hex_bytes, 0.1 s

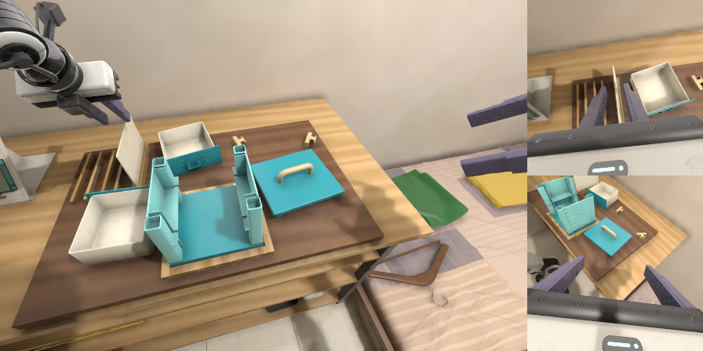R 323 220 274, -58 71 40, 56 0 83, 128. L -338 293 448, -15 81 57, 97 0 24, 36. Base. Camera 485, 0 74 67, 100 0 0

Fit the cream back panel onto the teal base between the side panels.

8008008008008008000007BD80185F800800800B8D800800800
